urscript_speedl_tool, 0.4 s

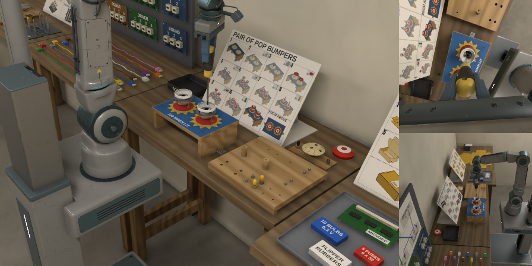R 34 540 1308, -3 100 4, -45 3 -89, 31. Base. Camera 821, 1 53 85, 100 -1 0

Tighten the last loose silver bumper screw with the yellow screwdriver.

speedl(in_tool([0.000, 0.008, 0.000, -0.10, -0.03, -2.02]), a=5)
rq_move(205)
set_base([0.000, 0.000, 0.000])
